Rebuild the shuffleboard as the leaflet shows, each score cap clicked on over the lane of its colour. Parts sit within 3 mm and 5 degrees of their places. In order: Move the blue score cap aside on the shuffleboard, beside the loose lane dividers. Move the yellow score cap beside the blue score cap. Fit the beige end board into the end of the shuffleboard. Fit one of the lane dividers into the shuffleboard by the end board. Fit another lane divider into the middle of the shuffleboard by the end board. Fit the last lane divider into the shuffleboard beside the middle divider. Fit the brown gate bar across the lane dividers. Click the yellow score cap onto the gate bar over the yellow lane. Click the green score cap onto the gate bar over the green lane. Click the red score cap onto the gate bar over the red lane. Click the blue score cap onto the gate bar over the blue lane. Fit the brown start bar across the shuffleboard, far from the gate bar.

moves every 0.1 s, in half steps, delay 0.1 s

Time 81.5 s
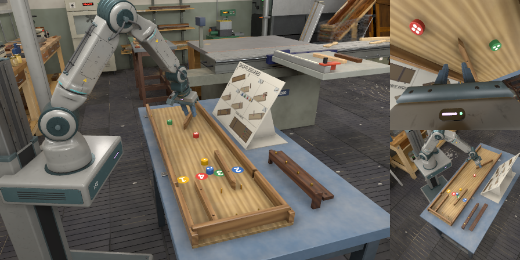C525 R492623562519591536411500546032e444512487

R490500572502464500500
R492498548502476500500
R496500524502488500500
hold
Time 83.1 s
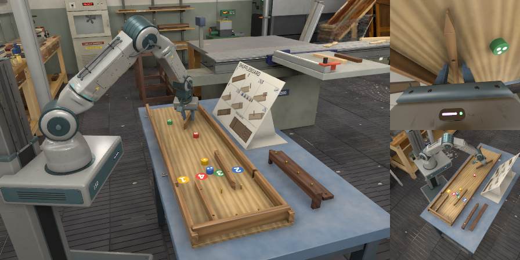C525 R490636579508591542402500518032e457526494

R498500500500500500468
hold
hold
hold
hold
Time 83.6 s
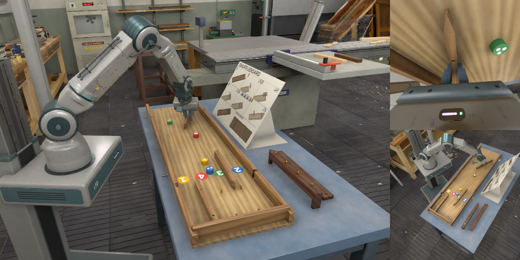C525 R490636579508591542402500519013e457526494

hold
R500482500
R503462495500502500500
R508440477500512500500
R512432451500524500500
R521446417500542500500
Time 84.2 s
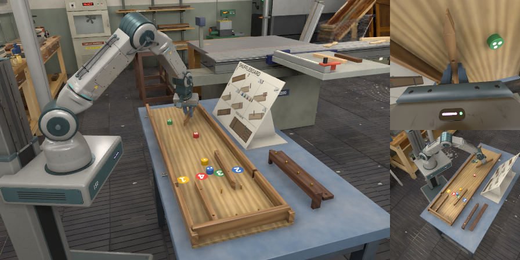C525 R490630577509591541402500522013e454522492

R530472386500558500500
R533492368500566500500
R534498364498568500500
R534500362498568500500
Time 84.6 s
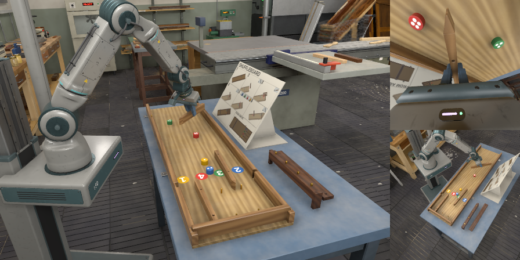C525 R495623557524590536417500555013e442510485

R534500362498568500500
R533500360500568500500
R531500359500568500500
R531502359498568501500
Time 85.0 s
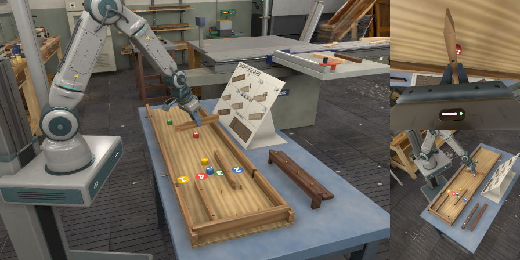C525 R502623528537590521452500587013e431504485

R530500361498568501500
R530500361498568500500
R529500359498568500500
R526502360498568500500
